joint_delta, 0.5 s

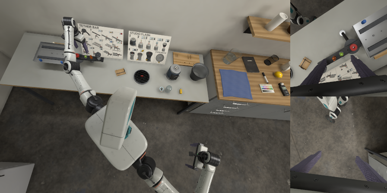R joints 121 90 -100 117 -80 108 -86, 328 -430 255, 0 0 -100, 90 43 0, 128. L joints 61 84 -21 44 57 -114 -27, 261 770 264, 0 0 -100, -38 93 0, 90. Torso joints 387. Base. Camera 50 -82 1218, 32 18 -93, 73 -67 12

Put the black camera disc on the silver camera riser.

done
